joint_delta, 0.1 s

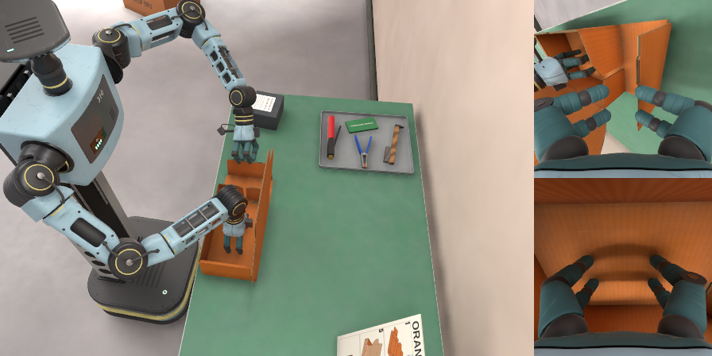R joints 45 19 -62 80 -133 90 138, 484 -85 17, 0 0 -100, -3 100 0, 73, tips 19 -46 131, 19 43 131, -19 45 131, -19 -45 131. L joints 81 60 -109 103 115 -34 -70, 470 141 98, 15 -64 -76, 8 77 -63, 27, tips 18 20 108, 19 -23 109, -19 -23 109, -19 24 109. Torso joints 745. Base. Camera 688 -662 1220, -10 56 -82, 98 18 0

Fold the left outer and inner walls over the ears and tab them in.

R497499499494499494498502t500501500i500503500m500501500r500499500 L498499501499502502497504t500503502i500500500m500500500r500500500 B500500500
